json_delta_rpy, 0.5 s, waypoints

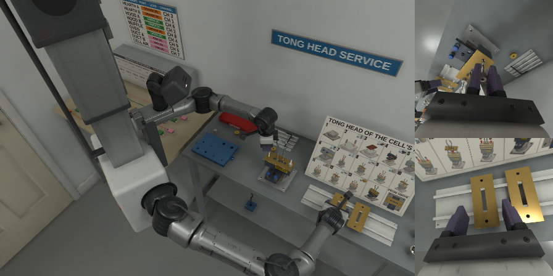R 666 -411 54, 69 33 -64, 44 -90 0, 67. L 560 -68 181, 7 -5 -100, 59 81 0, 15. Base. Camera -13 -735 1215, 27 62 -74, 87 -48 -8

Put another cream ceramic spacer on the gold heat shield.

{"right": {"position": {"x": 0.2, "y": 0.1, "z": 0.1}, "rotation": {"roll": 0.1, "pitch": 0.1, "yaw": 0.5}}, "left": {"position": {"x": -0.3, "y": -0.5, "z": -13.2}, "rotation": {"roll": -0.1, "pitch": 0.0, "yaw": -0.1}, "grip": 0.00}, "base": {"forward": 0.5, "left": 0.2, "turn_left": 0.0}}
